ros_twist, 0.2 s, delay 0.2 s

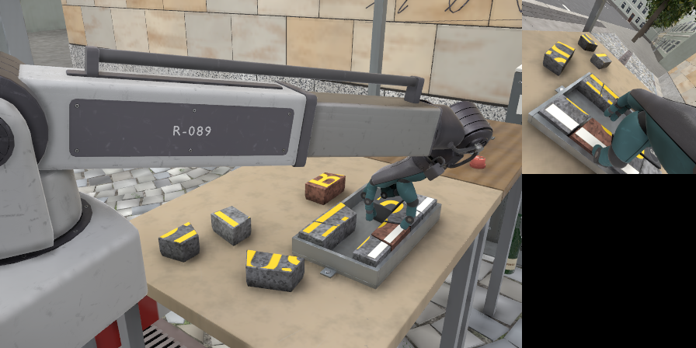R 607 -268 83, 1 0 -100, 10 99 0, 53, tips 16 12 122, 24 80 123, 7 80 123, -8 28 65, -17 31 57. Base. Camera -190 -474 533, 78 48 -41, 52 -86 -2

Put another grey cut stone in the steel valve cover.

twist: {linear: {x: -0.068, y: 0.245, z: 0.002}, angular: {x: -0.02, y: 0.03, z: 1.00}}
gripper: {position: 0.069}
thumb: {thumb_x: 0.000, thumb_y: 0.000, thumb_z: 0.000}
index: {index_x: 0.000, index_y: 0.000, index_z: 0.000}
middle: {middle_x: 0.000, middle_y: 0.000, middle_z: 0.000}
ring: {ring_x: -0.002, ring_y: -0.001, ring_z: 0.011}
little: {little_x: -0.001, little_y: 0.006, little_z: 0.018}
cmd_vel: {linear: {x: 0.000, y: 0.000}, angular: {z: 0.00}}
